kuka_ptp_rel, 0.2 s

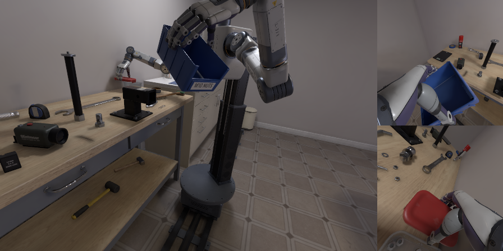R joints 38 46 12 57 -119 96 109, 553 -570 986, 3 -3 -100, 70 71 0, 93, tips 14 -12 123, 21 96 125, 4 97 125, -12 97 122, -27 91 108. L joints 25 60 31 101 78 -101 25, 465 486 1244, 16 -46 -87, -98 -21 -7, 96, tips 16 20 120, 21 -112 120, 4 -110 124, -12 -110 121, -27 -101 104. Torso joints 772. Base. Camera 677 962 1229, -40 -83 -39, -91 40 8

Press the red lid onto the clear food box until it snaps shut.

R: PTP_REL {A1 0.04, A2 0.06, A3 0.04, A4 -0.24, A5 0.05, A6 -0.03, A7 -0.20}
R: GRIP(78.3)
L: PTP_REL {A1 0.01, A2 0.01, A3 -0.01, A4 0.27, A5 0.01, A6 -0.05, A7 0.23}
SET_base({forward -6.5, left -5.7, turn_left -0.39})
